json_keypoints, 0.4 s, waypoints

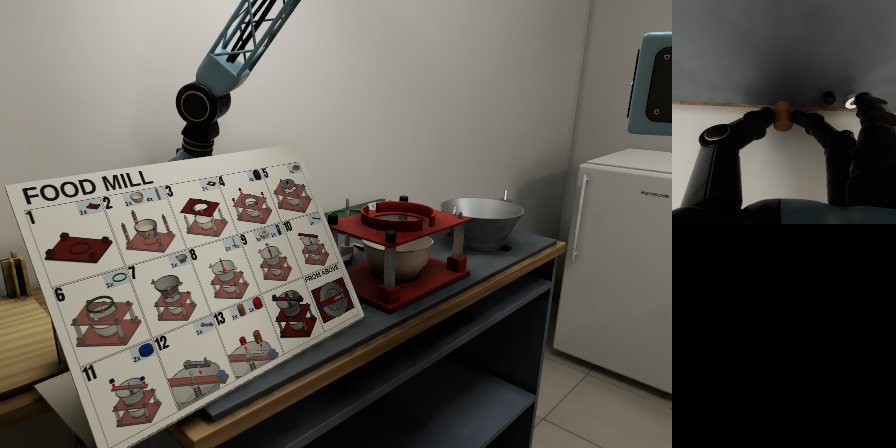R 963 -15 74, 32 -4 -95, 25 97 4, 19, tips 0 -23 175, 30 99 174, 0 19 177, -30 96 176. Base. Camera 175 722 393, 47 -83 -29, -87 -50 0
{"arm": {"points": [925.0, -10.6, 187.4, 958.5, -34.2, 72.9, 968.2, 3.3, 74.6], "thumb": [0.0, -23.4, 175.1], "index": [30.3, 99.3, 174.4], "middle": [0.0, 18.6, 177.5], "ring": [-30.3, 96.5, 175.6]}, "base": [0.0, 0.0, 0.000]}

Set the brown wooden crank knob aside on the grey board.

{"arm": {"points": [870.8, -86.7, 200.3, 905.7, -102.9, 86.0, 911.7, -79.8, 87.1], "thumb": [0.0, -4.3, 167.6], "index": [30.3, 95.0, 175.8], "middle": [0.0, -11.5, 162.8], "ring": [-30.3, 95.8, 175.8]}}
